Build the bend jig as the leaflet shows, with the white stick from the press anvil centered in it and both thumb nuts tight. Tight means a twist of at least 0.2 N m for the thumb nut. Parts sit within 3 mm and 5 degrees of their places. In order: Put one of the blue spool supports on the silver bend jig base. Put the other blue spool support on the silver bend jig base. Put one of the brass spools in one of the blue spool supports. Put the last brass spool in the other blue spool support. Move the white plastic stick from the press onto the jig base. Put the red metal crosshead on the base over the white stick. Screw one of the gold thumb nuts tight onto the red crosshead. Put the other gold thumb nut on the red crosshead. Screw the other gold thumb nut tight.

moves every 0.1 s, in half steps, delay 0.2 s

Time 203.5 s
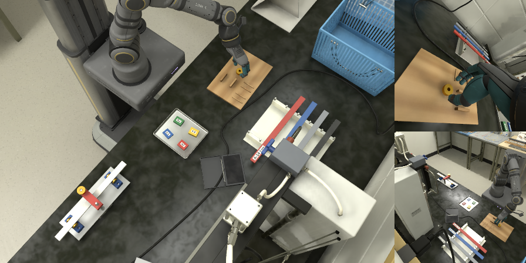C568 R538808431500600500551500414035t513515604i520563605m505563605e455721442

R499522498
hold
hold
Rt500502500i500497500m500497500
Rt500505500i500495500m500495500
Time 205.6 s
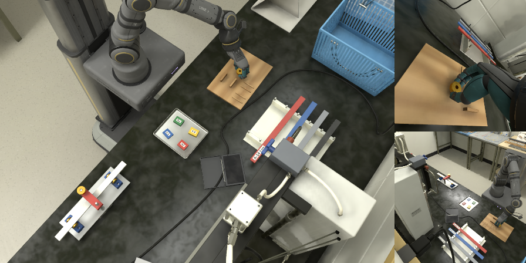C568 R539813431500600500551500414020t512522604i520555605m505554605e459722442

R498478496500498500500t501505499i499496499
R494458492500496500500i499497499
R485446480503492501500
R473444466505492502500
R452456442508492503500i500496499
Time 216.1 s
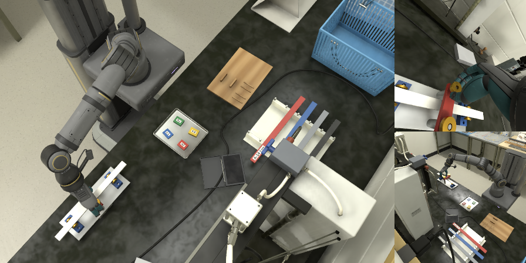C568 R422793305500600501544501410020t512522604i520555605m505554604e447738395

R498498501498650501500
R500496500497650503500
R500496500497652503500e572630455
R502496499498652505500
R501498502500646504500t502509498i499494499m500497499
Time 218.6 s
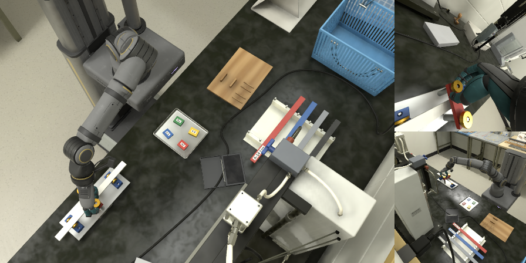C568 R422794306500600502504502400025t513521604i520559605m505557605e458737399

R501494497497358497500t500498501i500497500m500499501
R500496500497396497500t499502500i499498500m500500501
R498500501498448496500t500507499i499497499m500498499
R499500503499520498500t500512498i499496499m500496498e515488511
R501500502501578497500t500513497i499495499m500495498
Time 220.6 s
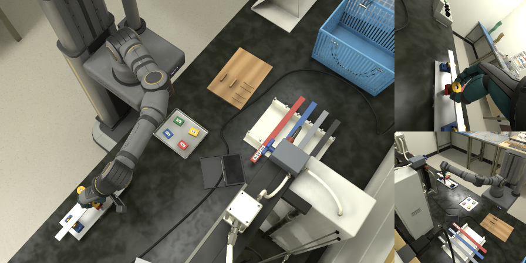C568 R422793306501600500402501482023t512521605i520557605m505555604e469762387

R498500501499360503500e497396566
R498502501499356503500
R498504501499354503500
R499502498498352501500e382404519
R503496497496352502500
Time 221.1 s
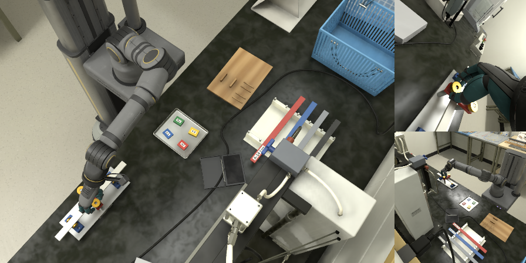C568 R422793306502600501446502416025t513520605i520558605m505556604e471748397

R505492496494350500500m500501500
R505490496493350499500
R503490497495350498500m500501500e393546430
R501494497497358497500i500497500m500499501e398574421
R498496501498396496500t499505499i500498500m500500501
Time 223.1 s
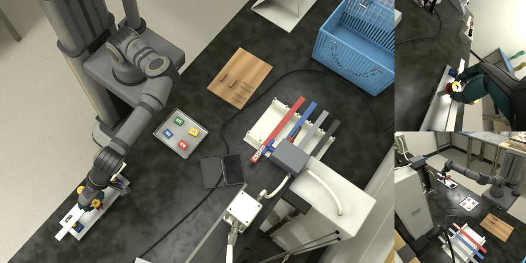C568 R422793306503600500413502451020t512523604i520556605m505554605e473755394

R498500501500484504500t501499500i500502500m500501500
R497500499501422502500t501499500i500503500m500502500e534462544
R499500498501380502500t501499500
R498500501499362503500
R498502501499354503500e450380558
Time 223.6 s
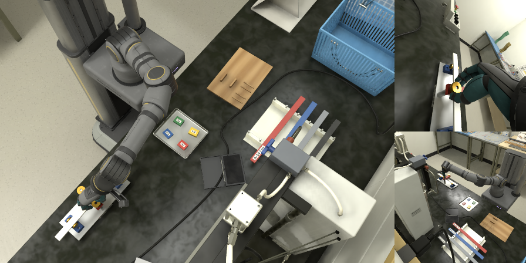C568 R422793306502600500409501459025t512520605i520558605m505556604e472760390

R498504501499352503500
R499502498496352502500
R503494497496352502500m500501500e373436497
R505490496496350500500m500502501
R505488496495350498500
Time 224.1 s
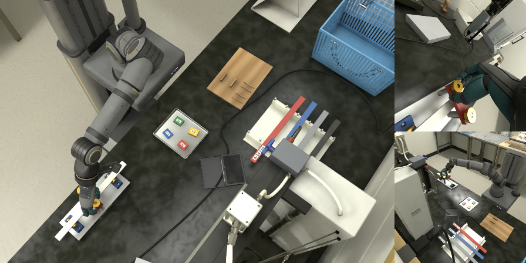C568 R422795306501600502483502401026t513519605i520559605m505557604e462739400

R503490497495350498500
R499494498497358497500t500501500i500498500m500498500
R498496501497396497500i500496500m500496500
R497500503498448496500i500496500
R499500503501518497500t500505499i499500500m500500499e515490509
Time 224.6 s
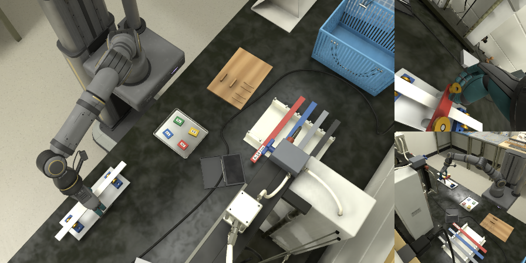C568 R423793305499600500573501432028t513518605i520559605m505558605e440740391

R499500503501578497500t500509498i499500500m500499499
R499500503502618499500t501513497i499498499m500497499
R499500503502638499500t501514497i500496499m500496499e597446572
R500500504500646500500
R501498502500642500500t504513497i500495499m500496499
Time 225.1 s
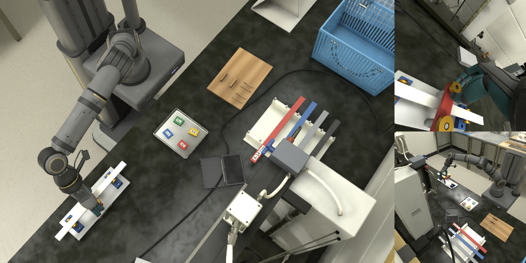C568 R422793305500600500560500420022t511521604i519557605m505555604e442739392

R501496502498604501500i499494499m500495499
R502496499496562502500t505512497m500494498
hold
R502498499498510501500
hold
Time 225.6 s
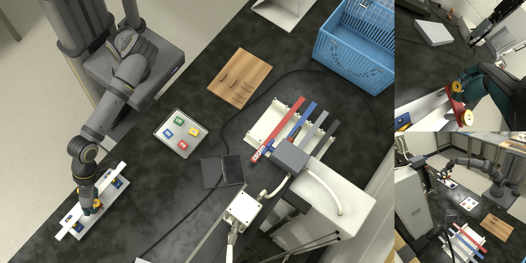C568 R422793306501600500481500402019t510523604i520556605m506554605e459736401

hold
R502500499502546499500t505511497m499496498e549538492
R502500499502590499500
R504498500501626502500m500497499
R504496498499642503500
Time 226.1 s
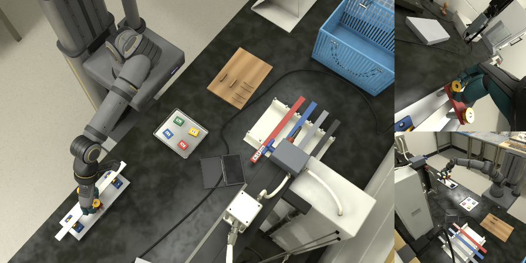C568 R422793306501600500469501405019t512523604i520556605m505553604e461737401

R506496498500648504500t503512497
R504498498500644504500t503510498i499495499
R502500499500608504500t502503500i500499500m500499500
R500500500500558504500t502500500i500501500m500500499e476540464
R500500500499484503500t502499500i500502500m500501500
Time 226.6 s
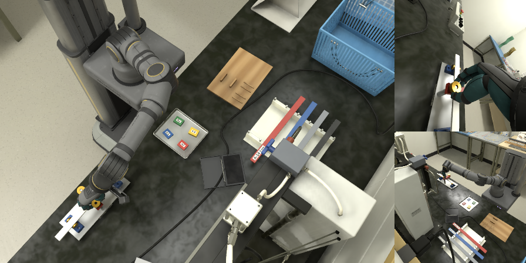C568 R422793306502600500405502468020t510523604i520556605m505554605e472758391

R499500498501420502500t502499500i500503500m500502500
R499500498500378500500t502499500m500502500
R497500499499360503500i500501500e493394566
R498502501499356503500
R498504501499354503500t500500499
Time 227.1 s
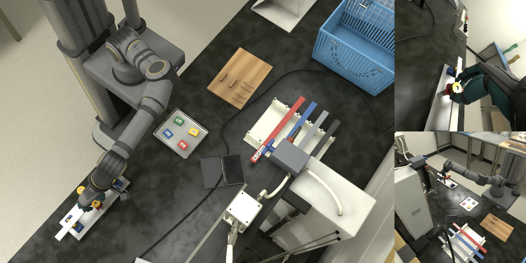C568 R422793306502600500418502443025t512520605i520559605m505556605e473756393

R500502500498352501500e378404519
R503496497496350500500m500501500
R505490496494350500500
R504488494493350499500t500500501
R503490497495350498500
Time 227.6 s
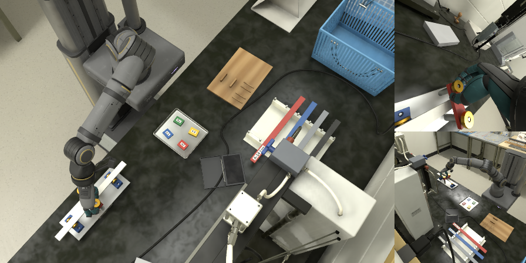C568 R422795306500600503504503400026t512520604i520559605m505557604e457736400

R501492497497358497500t501501501i500497500m500499501
R498496501498396496500t501503500i500498500m500500501
R496498502500448496500t500508498i500497499m500498499
R497500503501520497500t500513497i499496499m500496499e515490509
R499500503501578497500t500514496i499495498m500495498
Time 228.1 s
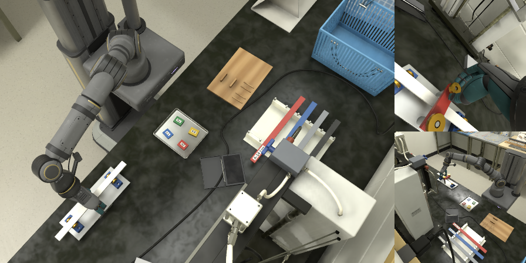C568 R423793305499600500580500441026t513518605i520557605m505557605e436743389

R501498502500618500500t501513497i499494499m500496499
R499498503500638500500t502513497m500497499e596444575
R500500504500646500500m500497499
R500500504500650500500t504513497
R499500503500650500500e630540521
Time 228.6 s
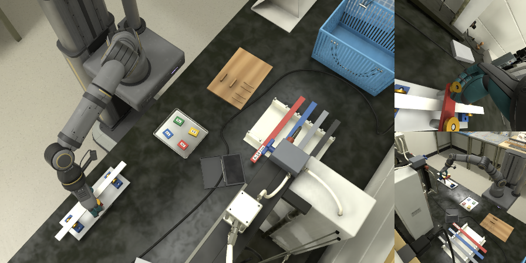C568 R422793305500600501535501406020t511522604i520555605m505554604e445737395

R501498502498650501500i499493498
R503496501497650503500t504511497m500496499
R502494499497650503500
R504496498498652505500
R502498499498646505500t503508498i499494499m500498499e486608426
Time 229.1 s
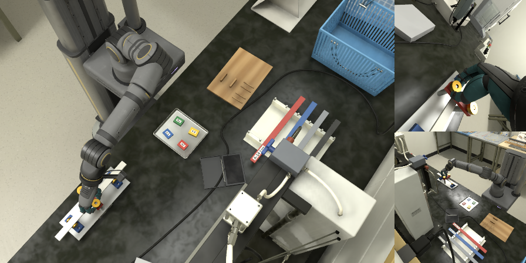C568 R422794306502600502439503421019t512523604i520556605m505554604e468744399

R503498501499608507500t501503500i500498500m500499500
R500500500500558504500t501500500i500501500m500501500
R500498500499484503500t501500500i500502500m500501500
R499498498500422500500t501499500i500503500m500502500
R499498498498380501500i500502500e528420566
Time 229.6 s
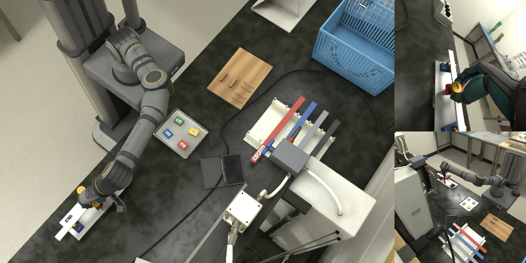C568 R422793306501600500402501481022t511521604i520556605m505555605e470762388

R498500501499362503500t501500500
R498502501499354503500
R498504501499352503500t501501499m500500499
R499502498496352502500e376406520
R503494497494352502500m500501500
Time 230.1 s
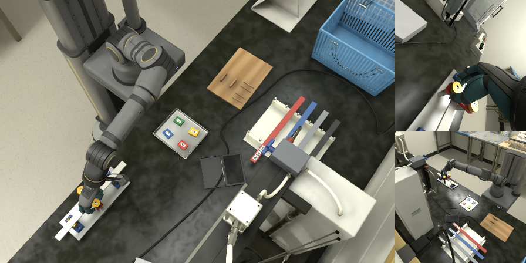C568 R422794306502600501446502416025t512520604i520559605m505557605e471747398

R505490496494352500500
R505488496496350500500
R503490497495350498500t499500501
R501494497497356497500t500498501i500497500m500499501
R497496499498396496500t500501500i500499499m500500501
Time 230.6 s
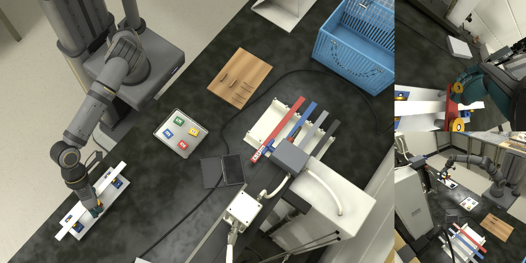C568 R423794305499600501543502410026t513520604i520559605m505557604e447735397

R496500502500448496500t500507499i500497500m500498500
R497500503501520497500t500513497i499496499m500496498e515490509
R499500503501578497500t500514497i499495499m500495498
R501498502500618500500t501513497i499494499m500495499
R499500503500638500500e596442573
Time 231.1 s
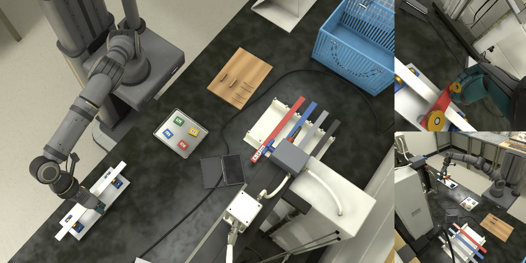C568 R422793305500600500580500440023t513521604i520556605m505556605e435744388

R500500504500646500500t504513497
R500502504500650500500
R499500503500650500500i499494498m500497499e630540521
R501498502498650501500t504511497
R503496501497650503500i499492498
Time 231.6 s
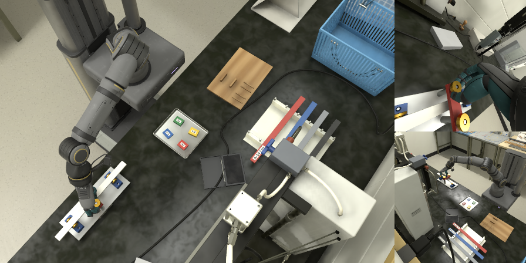C568 R422794306501600502495502400019t511523604i520556605m505554605e453735400

R504496500498650505500
R504496500498652505500
R504498500498644505500t503508498i499495499m500498499
R502500499498608505500t501503499i500498499m500499499
R500500500500558504500t501500500i500501500m500500499e476542464
